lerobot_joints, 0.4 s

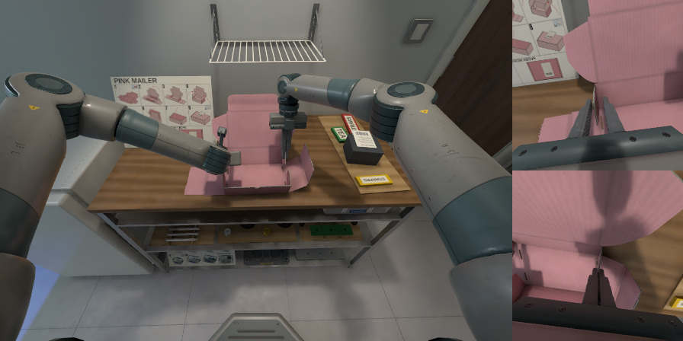R joints 90 12 -106 52 -72 89 -145, 715 -114 70, -24 -1 -97, 5 -100 0, 2. L joints 95 24 -125 110 -150 68 -65, 715 121 53, 73 4 -68, 5 -100 0, 26. Torso joints 681. Base. Head 0 47. Camera 136 1 605, 68 0 -73, 0 -100 0
{"right_j1.pos": 90.3, "right_j2.pos": 11.9, "right_j3.pos": -105.7, "right_j4.pos": 52.3, "right_j5.pos": -71.8, "right_j6.pos": 88.8, "right_j7.pos": -144.6, "right_grip.pos": 2, "left_j1.pos": 95.3, "left_j2.pos": 24.2, "left_j3.pos": -124.9, "left_j4.pos": 110.1, "left_j5.pos": -149.6, "left_j6.pos": 68.4, "left_j7.pos": -65.5, "left_grip.pos": 21, "t1.pos": 681.0, "forward.pos": 0.0, "left.pos": 0.0, "turn_left.pos": 0.0, "pan.pos": 0.0, "tilt.pos": 47.0}

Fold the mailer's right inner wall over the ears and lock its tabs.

{"right_j1.pos": 90.5, "right_j2.pos": 12.8, "right_j3.pos": -106.0, "right_j4.pos": 54.7, "right_j5.pos": -72.5, "right_j6.pos": 87.4, "right_j7.pos": -143.2, "right_grip.pos": 0, "left_j1.pos": 97.5, "left_j2.pos": 24.4, "left_j3.pos": -121.9, "left_j4.pos": 114.3, "left_j5.pos": -142.5, "left_j6.pos": 73.5, "left_j7.pos": -61.3, "left_grip.pos": 21, "t1.pos": 679.8, "forward.pos": 0.0, "left.pos": -0.1, "turn_left.pos": 0.0, "pan.pos": 0.0, "tilt.pos": 47.0}
